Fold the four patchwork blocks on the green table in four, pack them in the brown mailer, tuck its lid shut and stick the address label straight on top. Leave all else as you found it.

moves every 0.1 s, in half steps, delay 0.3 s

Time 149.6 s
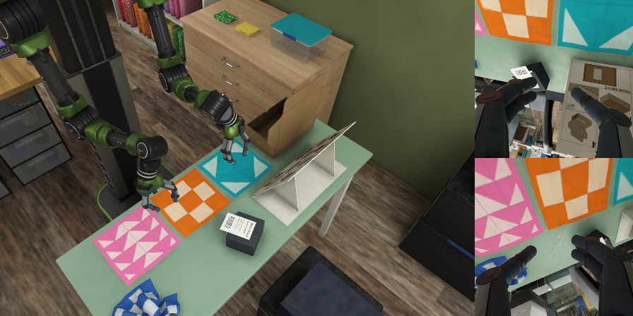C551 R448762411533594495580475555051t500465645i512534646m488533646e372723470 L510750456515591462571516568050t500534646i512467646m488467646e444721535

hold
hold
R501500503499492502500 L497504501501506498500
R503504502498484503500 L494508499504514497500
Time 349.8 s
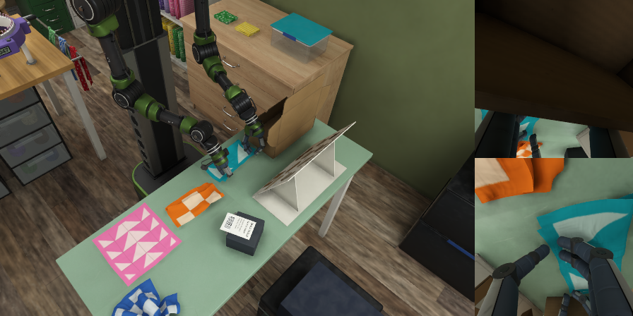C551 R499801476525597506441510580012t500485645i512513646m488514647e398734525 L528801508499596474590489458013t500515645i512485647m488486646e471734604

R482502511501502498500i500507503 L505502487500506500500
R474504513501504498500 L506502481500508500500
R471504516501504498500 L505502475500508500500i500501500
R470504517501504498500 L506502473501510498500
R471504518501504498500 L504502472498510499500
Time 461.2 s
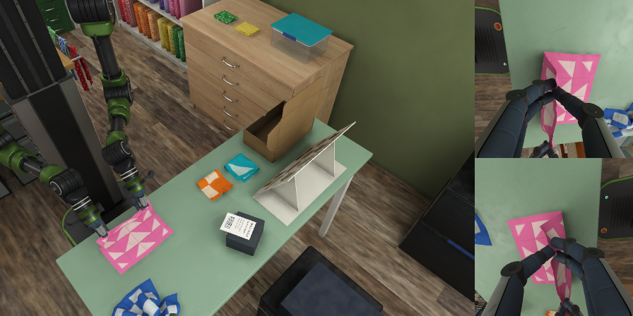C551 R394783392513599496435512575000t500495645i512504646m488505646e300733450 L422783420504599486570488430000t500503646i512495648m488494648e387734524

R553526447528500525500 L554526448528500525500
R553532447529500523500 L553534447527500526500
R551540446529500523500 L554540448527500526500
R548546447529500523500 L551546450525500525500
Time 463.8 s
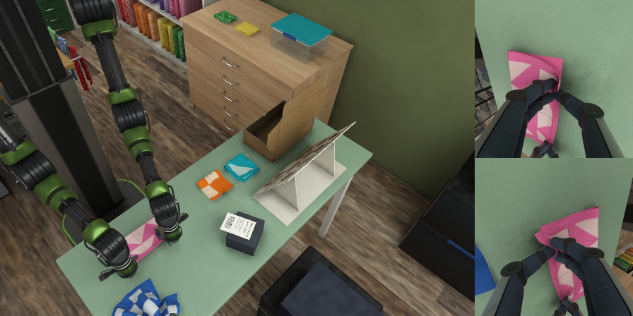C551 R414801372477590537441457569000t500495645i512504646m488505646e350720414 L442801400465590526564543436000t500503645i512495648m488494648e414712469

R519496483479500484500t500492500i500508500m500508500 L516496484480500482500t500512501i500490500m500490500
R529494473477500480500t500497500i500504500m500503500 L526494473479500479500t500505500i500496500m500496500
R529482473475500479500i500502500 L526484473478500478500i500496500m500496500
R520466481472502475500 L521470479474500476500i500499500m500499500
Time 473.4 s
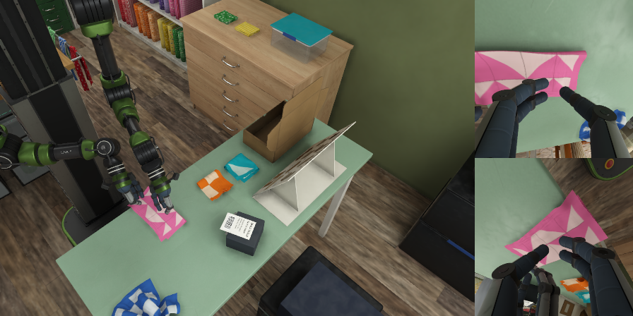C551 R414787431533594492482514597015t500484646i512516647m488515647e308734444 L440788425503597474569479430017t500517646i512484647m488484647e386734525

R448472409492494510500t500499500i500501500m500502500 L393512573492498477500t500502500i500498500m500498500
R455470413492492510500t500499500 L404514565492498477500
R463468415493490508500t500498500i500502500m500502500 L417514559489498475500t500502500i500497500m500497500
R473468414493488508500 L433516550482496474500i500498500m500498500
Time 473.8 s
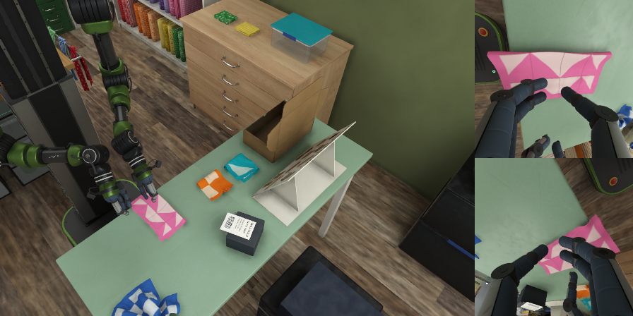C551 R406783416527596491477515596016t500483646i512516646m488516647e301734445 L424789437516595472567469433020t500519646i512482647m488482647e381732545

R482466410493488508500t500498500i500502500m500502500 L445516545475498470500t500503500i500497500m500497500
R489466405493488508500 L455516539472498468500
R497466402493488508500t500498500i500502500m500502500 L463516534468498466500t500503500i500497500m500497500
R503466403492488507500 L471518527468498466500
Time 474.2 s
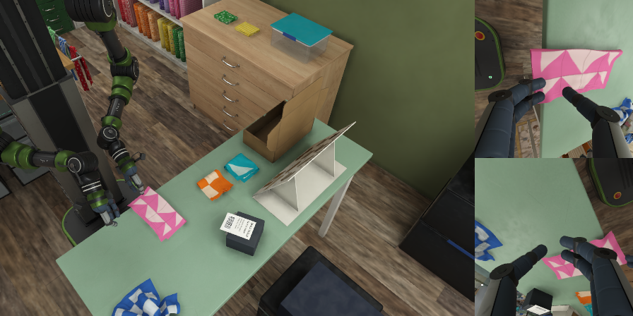C551 R400778403523597489471517594019t500481646i512517646m488518647e299733447 L411791447529590467563456436025t500521646i512479647m488479647e388727558

R510466405492488507500t500498500i500502500m500502500 L477522521467498465500t500502500i500497500m500497500
R517466409492488507500 L482528515468500466500i500498500
R521468413492488507500t500497500i500503500m500503500 L487536511468500466500t500502500i500498500
R531468416491490509500 L491544509467500468500
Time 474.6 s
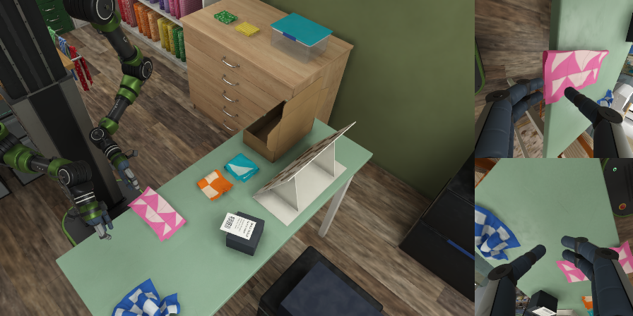C551 R400772387520597487464519591023t500479646i512519646m488519647e304734447 L406794452545577454554436446031t500524646i512477647m488477647e402726559

R536470419491490509500t500497500i500503500m500503500 L492550507467500468500m500499500
R540470424491492509500 L494550503469500469500
R541474431491492509500t500498500i500502500m500502500 L497544501472500473500
R537478443492494507500 L502536497476500477500
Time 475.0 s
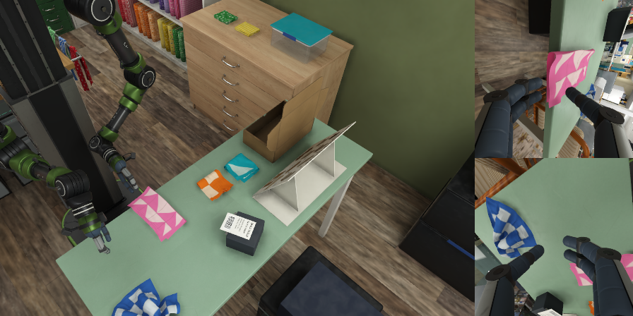C551 R404767373517597484457521588029t500477646i512522646m488522647e313734443 L405800453558558442540418459035t500526646i512475647m488475647e406729550

R532482456 L506526494481500480500
R522488473496498503500 L503516495
hold
hold
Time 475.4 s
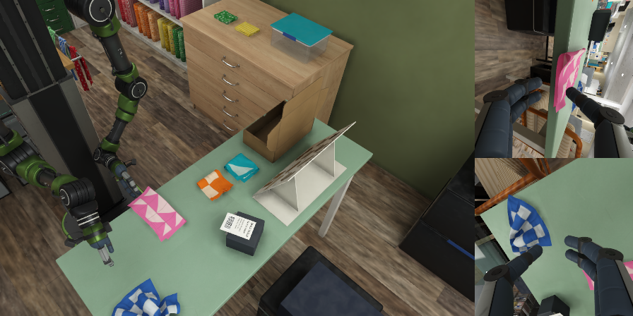C551 R410764362513597481453523585033t500474646i512524647m488524647e324733435 L405806453565539434527408473035t500527646i512474647m488474647e398733537

hold
hold
L507500495
L514500487498500499500m500501500
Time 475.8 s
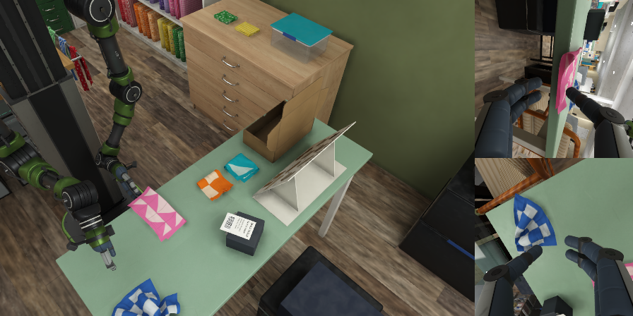C551 R412763360512597480452524585033t500474646i512524647m488524647e327732433 L405808452566534433524406476035t500527646i512474647m488474647e394734531

L522500480497500498500
L525500475496500495500t500498499i500501499
L524498477i500502500m500502500
L520496481497500496500t500496500i500504500m500504500
L514494487t500497499i500502500m500503499
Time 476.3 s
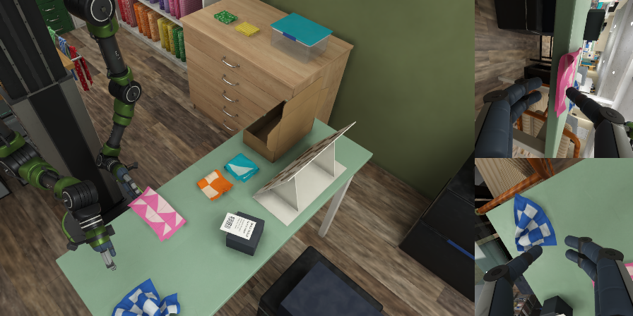C551 R412763360512597480452524585033t500474646i512524647m488524647e327732433 L407808451566533433523406476035t500527646i512474647m488475647e393734531

L507490492t500498500i500503500m500504500
L502488497t500498500m500502500
L499486502t500495499i500504499m500505499
Lt500496500i500505500m500505500
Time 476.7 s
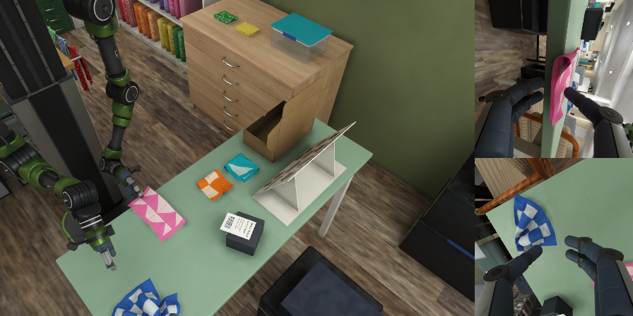C551 R412763360512597480452524585033t500474646i512524647m488524647e327732433 L411807447567531433521405478029t500523645i512477647m488478647e390734530

L497494505t500496500m500505500
Lt500497501i500504501m500504501
L496498503t500496501i500505500m500503500
Lt500499499i500502499m500502499
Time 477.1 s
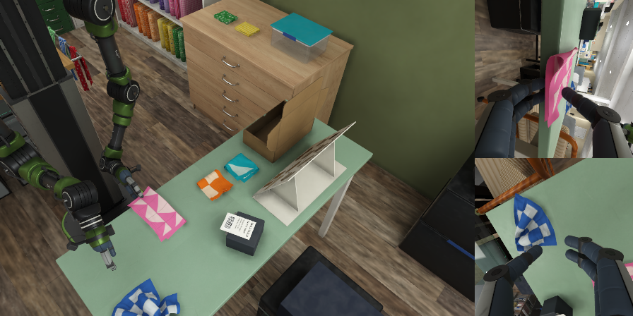C551 R412763360512597480452524585033t500474646i512524647m488524647e327732433 L411806447567531433521405478021t500519645i512481646m488482646e391734531

Lt500494498i500505498m500506498
Lt500497499i500502499m500502499
Lt500495499i500504499m500504499
L496498503t500502501i500498501m500499501
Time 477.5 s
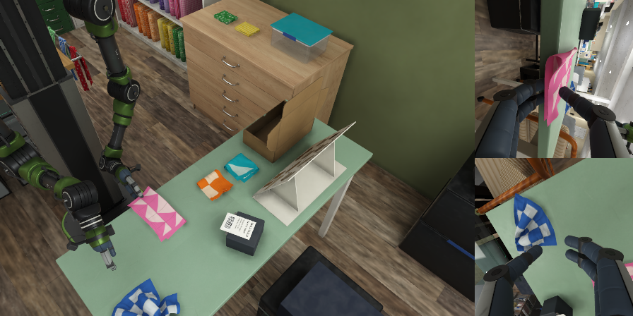C551 R412763360512597480452524585033t500474646i512524647m488524647e327732433 L411805447567531433521405478013t500516645i512485646m488486647e392734532

Lt500498500i500502500m500503500
Lt500501501i500500501m500499501
Lt500497499i500502499m500502499
Lt500501501i500500501m500498501
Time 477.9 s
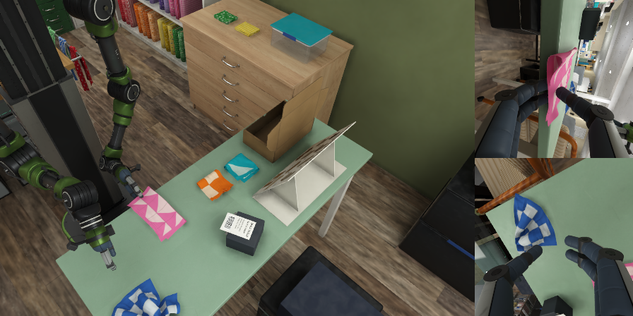C551 R412763360512597480452524585033t500474646i512524647m488524647e327732433 L411805447567531433521405478006t500512644i512488645m488489646e392734532

Lt500497501i500503501m500504501
Lm500503501
Lt500496500i500505500m500505500
Lt500495500i500506500m500506500
Lt500495500m500506500
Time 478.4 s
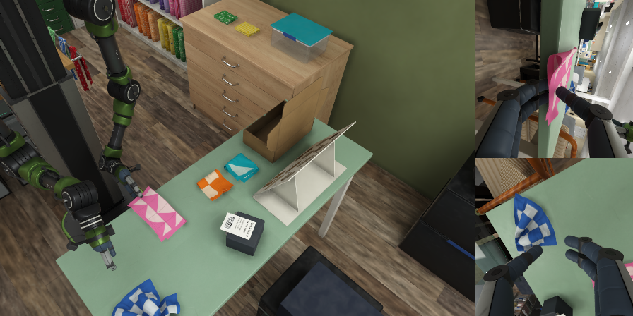C551 R412763360512597480452524585033t500474646i512524647m488524647e327732433 L410805447567531433521405478004t500511645i512489647m488490647e392734532

Lt500495500i500506500m500506500
Lt500498499i500505499m500504499
Lt500492496i500507497m500508496
Lt500486494i500511495m500512495
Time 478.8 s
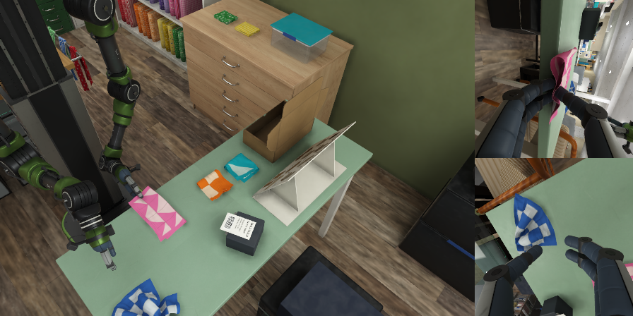C551 R412763360512597480452524585033t500474646i512524647m488524647e327732433 L410805447567531433521405478000t500508647i512493648m488494648e392734532

Lt500483492i500513494m500514494
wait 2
L503494499504500505500
L504486497509500509500
L507476495516500516500
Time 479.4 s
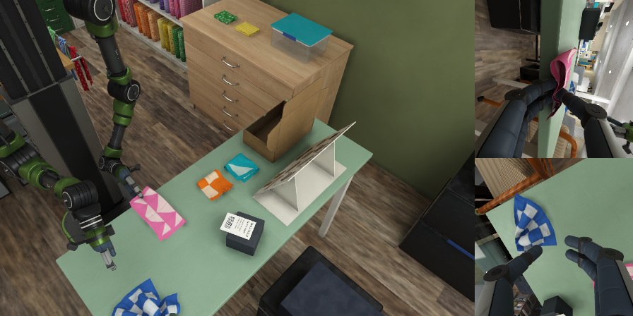C551 R412763360512597480452524585033t500474646i512524647m488524647e327732433 L410805447567531433521405478000t500508646i512495648m488496648e392734532

L509468491521500521500
L512462486523500524500m500514493
L515460485525500525500
L513458484525502525500
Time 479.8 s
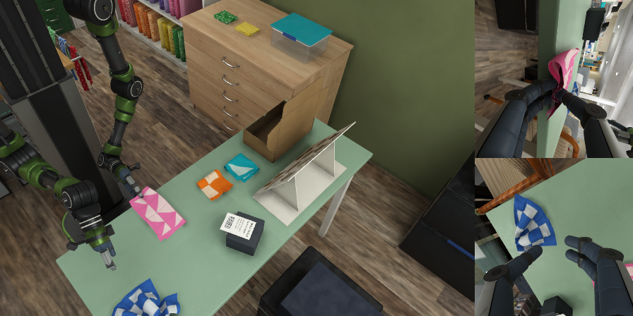C551 R412763360512597480452524585033t500474646i512524647m488524647e327732433 L411803447565538435527408473000t500507646i512495648m488496648e394733537

L516456484525502525500
L517456482525502525500
L520456481527500526500
L522456478527500526500
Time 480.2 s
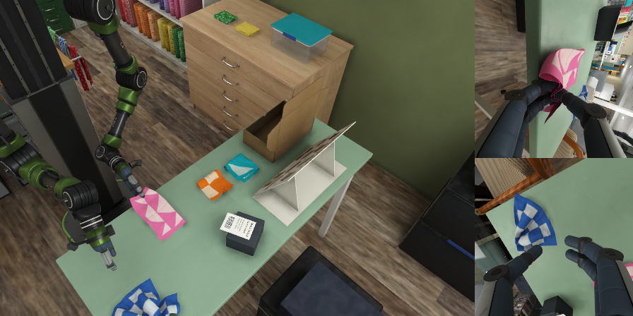C551 R413763360512597480452524585033t500474646i512524647m488524647e327732433 L413798445559556441539417460000t500507646i512495648m488496648e397730548

L524458477525500525500
L525460472525502525500
R497498501 L526464473525502525500
L525468472525500525500
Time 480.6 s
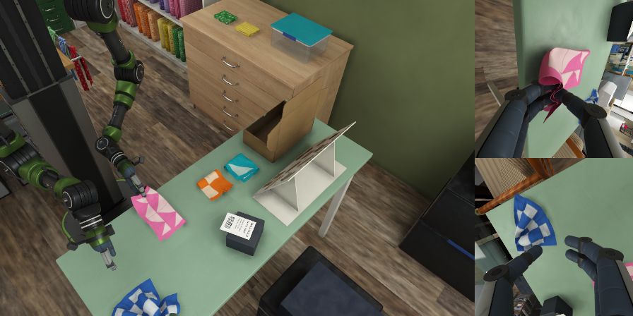C551 R412763360512597480452524585033t500474646i512524647m488524647e327732433 L417792442549572451551430449000t500507646i512495648m488496648e393729555

L526474473525500525500
L525478475525500525500
L526480473525502525500
L524482474525502525500
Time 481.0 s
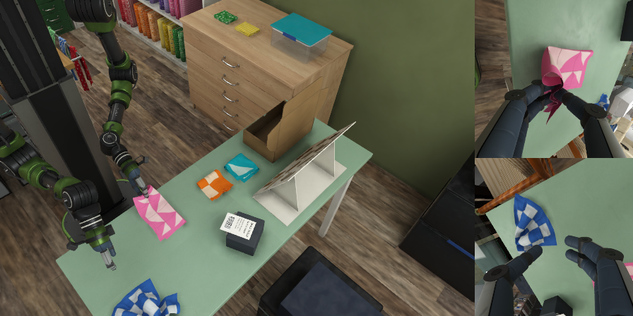C551 R412763360512597480452524585033t500474646i512524647m488524647e327732433 L421787438538584462559446440000t500507646i512495648m488496648e387729554

L525486472527502526500
L525486472527500526500
L527488472527500526500
L527490472527502526500
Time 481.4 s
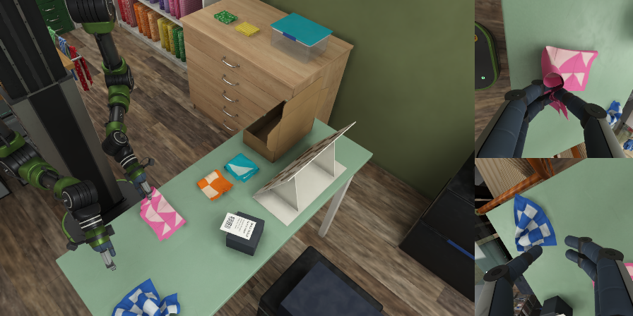C551 R412763360512597480452524585033t500474646i512524647m488524647e327732433 L425784434526593474566463434000t500507646i512495648m488496648e384731546

L530492471527502526500
L532498467527502526500
L536502465528500525500
L538510461528500525500
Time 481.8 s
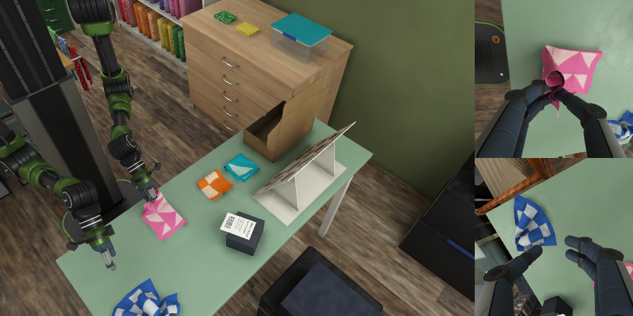C551 R412763360512597480452524585033t500474646i512524647m488524647e327732433 L429783429511599488569483430000t500507646i512495648m488496648e385734533

L540516461527500526500
L541524459527500526500
L544528458527500526500
L544534458527500526500
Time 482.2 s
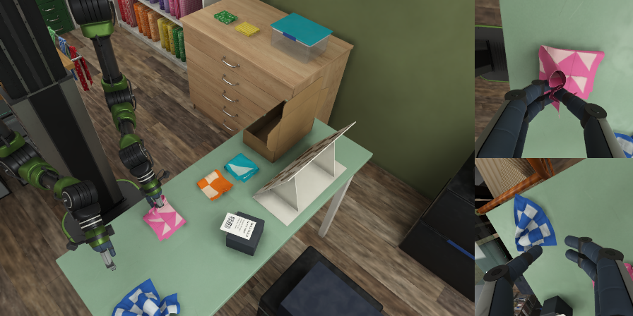C551 R412763360512597480452524585033t500474646i512524647m488524647e327732433 L434784424497600503570504429000t500507646i512495648m488496648e390734517

L543540460525500525500
L540546465524500523500
L534548471521500521500
L525544480516500516500
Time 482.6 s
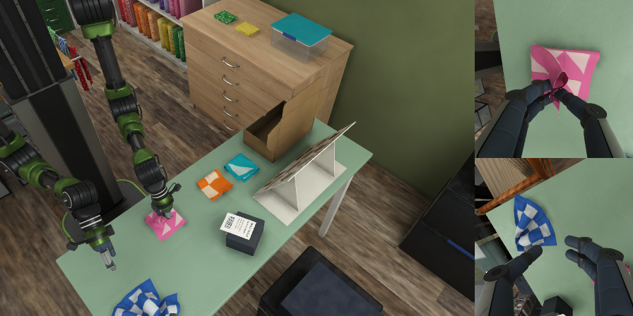C551 R412763360512597480452524585033t500474646i512524647m488524647e327732433 L441789417483597518568525431000t500507646i512495648m488497648e399730499

L517538486513500514500
L508524493
L504512500
L501504503
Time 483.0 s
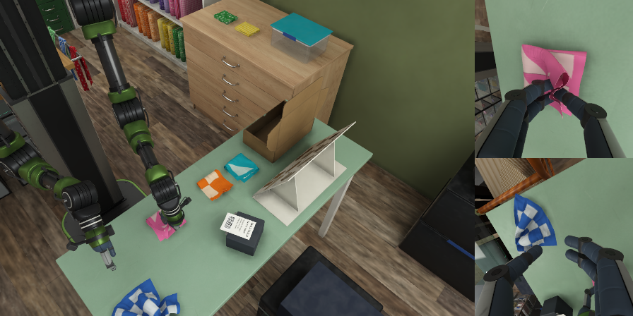C551 R412763359512597480452524585033t500474646i512524647m488524647e327732433 L446797413472591529564540435000t500507646i512495648m488497648e409723484

hold
hold
hold
L500500500499500497500t500486493i500511495m500511495
